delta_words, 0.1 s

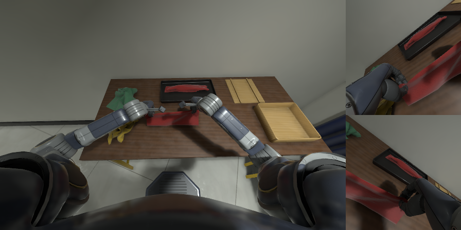R 116 557 384, -5 100 0, 0 0 100, 0, tips 15 42 122, 21 55 125, 5 56 124, -13 52 121, -27 54 110. L -122 573 370, 5 100 0, 0 0 -100, 0, tips 16 -42 122, 21 -56 124, 5 -58 124, -12 -55 122, -28 -56 109. Base. Head 0 57. Camera 673, 0 84 54, 100 0 0

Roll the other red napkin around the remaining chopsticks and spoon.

R right 2 down 3 away 22 tipaway 0t500505498i500496499m500500500r500501500l500501500 L right 1 down 1 away 21 tipaway 0t500498499i500502500m500500500r500499500l500500500 B500500500
